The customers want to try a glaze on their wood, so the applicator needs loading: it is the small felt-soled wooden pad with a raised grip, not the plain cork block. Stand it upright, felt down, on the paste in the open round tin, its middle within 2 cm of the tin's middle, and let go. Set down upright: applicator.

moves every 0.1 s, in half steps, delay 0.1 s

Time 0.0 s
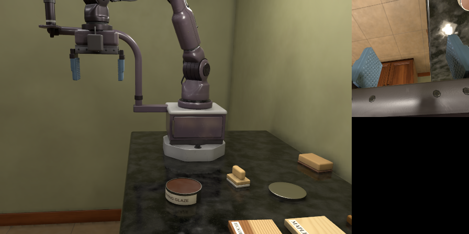C513 R453517428500600500599500512094e495450487

hold
R515508505
R538520510500498500500
R561530518500496500500
R580540523500494500500
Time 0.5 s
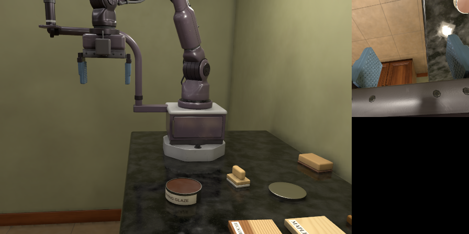C513 R461521430500600500599500514094e499447490

R589544527500494500500
R592544528500496500500
R591546526500496500500
R591546526502494499500
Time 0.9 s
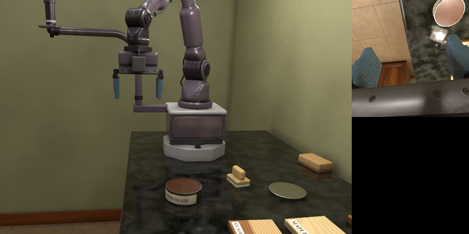C513 R484533437499600500598501518094e507444495

R589544527502494499500
R589544527500494500500
R591546526
R591546526499496498500
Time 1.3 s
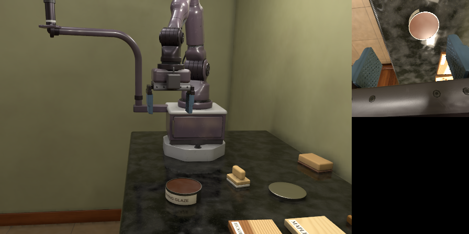C513 R504543443499600500598501522094e512442497

R589548527501494497500
R587552526502494499500
R584556525500494500500
R583560524500494500500
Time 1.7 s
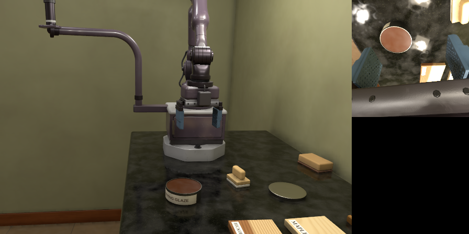C513 R523555449499600500597501526094e516444492

R580564523499496498500
R576568523499496498500
R568564521500494500500
R557556518
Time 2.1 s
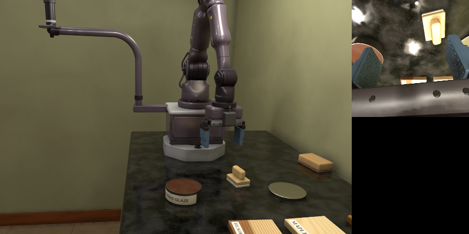C513 R539570454499600500595501530094e526450480

R544544512499498498500
R530530508501498497500
R516516504502498499500
R507506500
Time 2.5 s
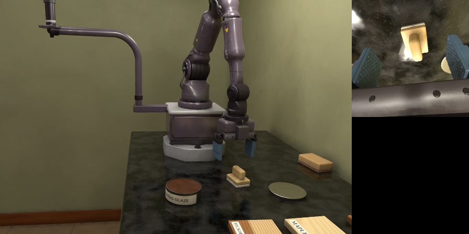C513 R545575455500600500595500531094e533455475

hold
hold
R501500497
R505510488
R510522478500498500500
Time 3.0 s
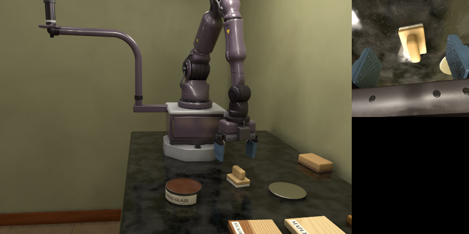C513 R545576454500600500595500531094e534456474

R511530475
R509536479500498500500
R505536488
R501530495498498501460
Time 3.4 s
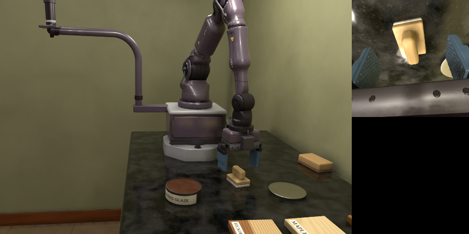C513 R547584450500600501595500532094e537463467

R501520497498498501460
R502512499500500500460
R500506500500500500460
R500500500500500500460
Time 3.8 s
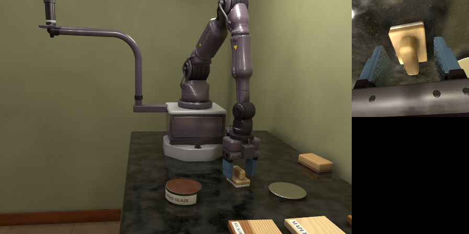C513 R548587449500600500594500533054e539466465

R500498500500500500460
R500500500499500498467
hold
hold
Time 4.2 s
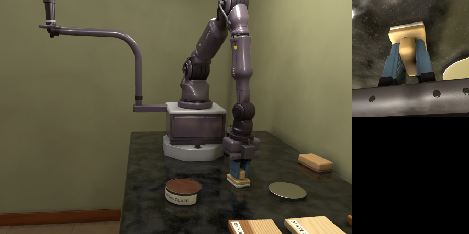C513 R548587449500600500594500533017e538465465

R497482499
R495460499
R486444492
R473440485
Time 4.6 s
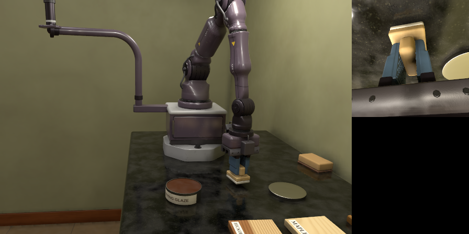C513 R547581449500600500594500533017e534459470

R454452476
R434470466
R423488459
R420498458
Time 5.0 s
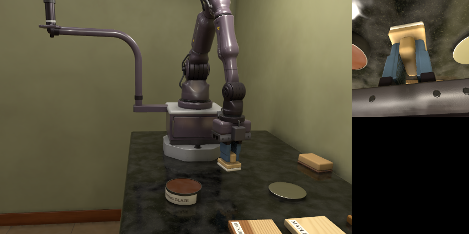C513 R533572441501600500594500533017e521455472

R420504458
R423504459
R432506463
R444506468
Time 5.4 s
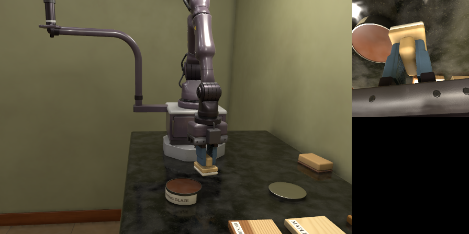C513 R517573433501600500594500533017e510459469

R459504477
R473502485
R486502492
hold
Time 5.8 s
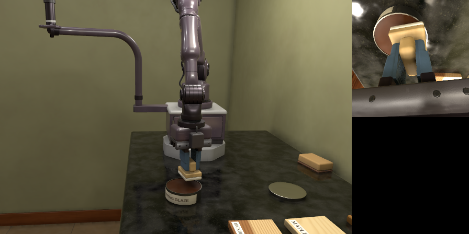C513 R509574429500600500594500533017e506461468

hold
hold
hold
R492508491
R485516481
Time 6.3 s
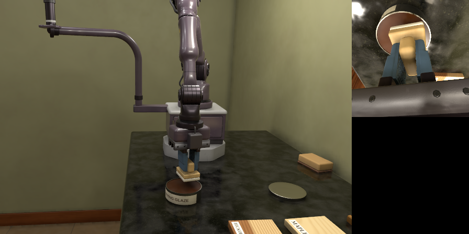C513 R509574428500600500594500533017e506461467

R487522485
R493522492
R498516497
R500510500
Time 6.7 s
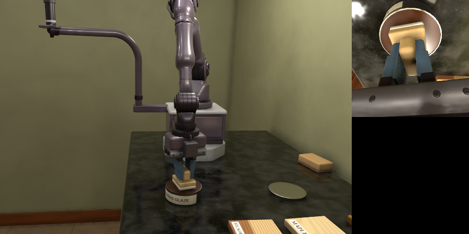C513 R507579426500600500594500533017e504465464

hold
hold
R500504500500500500528
hold
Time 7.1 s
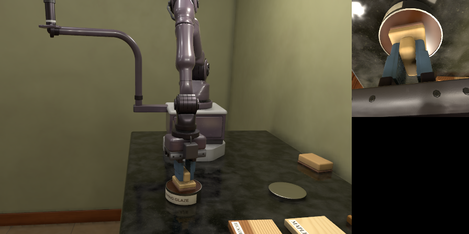C513 R507579426500600500594500533036e505465463

hold
hold
R501488502500500500509
R501470502
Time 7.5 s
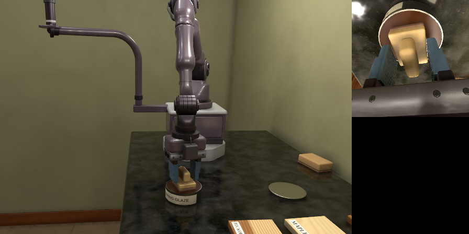C513 R507578426500600500594500533054e505465464

R499452505500500500515
R495434515
R488428528500500500516
R486434540
